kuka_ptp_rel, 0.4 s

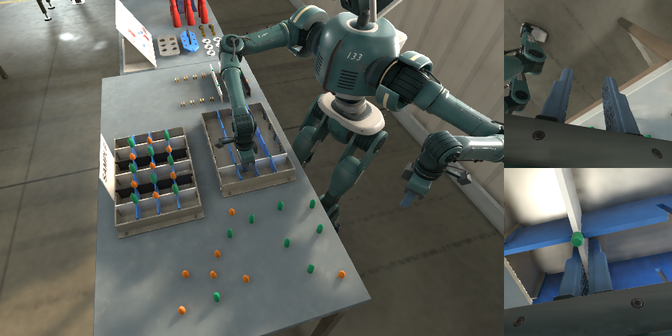R joints 92 13 -111 79 -84 70 87, 494 -33 31, -1 0 -100, -38 -93 0, 4. L joints 129 106 -113 126 -89 108 -53, 275 445 175, 1 0 -100, 96 27 0, 32. Torso joints 413. Base. Camera 931 558 898, -40 -50 -76, -78 62 0

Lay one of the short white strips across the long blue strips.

R: PTP_REL {A1 0.00, A2 0.02, A3 0.00, A4 0.02, A5 -0.02, A6 -0.03, A7 0.11}
R: GRIP(14.6)
